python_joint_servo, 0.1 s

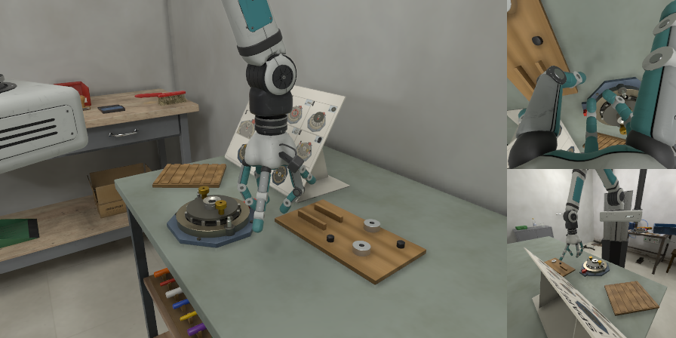R joints 26 42 116 1 22 -119, 470 -195 86, 0 1 -100, -4 100 1, 40, tips 0 -28 146, 113 -36 129, 16 23 146, -16 22 147, -113 -37 129. Torso joints 856. Base. Camera -108 -552 433, 76 52 -37, 56 -83 -3
arm.servo_j([0.449, 0.738, 2.020, 0.019, 0.386, -2.078])
arm.gripper.move(0.040)
arm.move_thumb(0.000, -0.028, 0.146)
arm.move_index(0.113, -0.036, 0.129)
arm.move_middle(0.016, 0.023, 0.146)
arm.move_ring(-0.016, 0.022, 0.147)
arm.move_little(-0.113, -0.037, 0.129)
torso.move(0.856)
base.move(0.000, 0.000, 0.000)

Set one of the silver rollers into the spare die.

arm.servo_j([0.538, 0.809, 1.886, 0.008, 0.446, -2.159])
arm.move_index(0.113, -0.037, 0.129)
arm.move_ring(-0.016, 0.023, 0.147)
